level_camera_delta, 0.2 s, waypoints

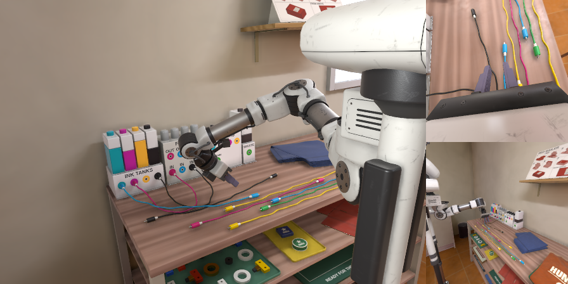R 40 456 957, 58 74 35, 52 0 -86, 27. Base. Camera 532, -2 31 95, 100 6 0

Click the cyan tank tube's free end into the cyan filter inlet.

R525507498500512500500 B501500500
